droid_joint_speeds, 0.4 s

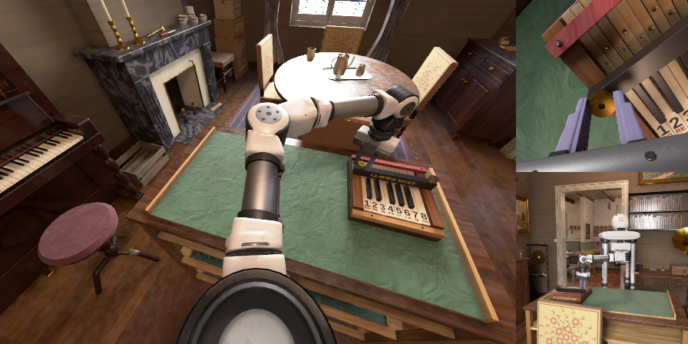R joints -1 102 93 80 78 90 -34, 705 -370 113, 0 0 -100, -69 -72 0, 27. Torso joints 622. Base. Head -1 47. Camera 249 -1 572, 68 -1 -74, -2 -100 0

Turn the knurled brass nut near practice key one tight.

[-0.01, -0.08, -0.10, 0.02, 0.09, 0.07, 2.20, 0.85, 0.000, 0.000, 0.000, 0.000, 0.00, 0.00]
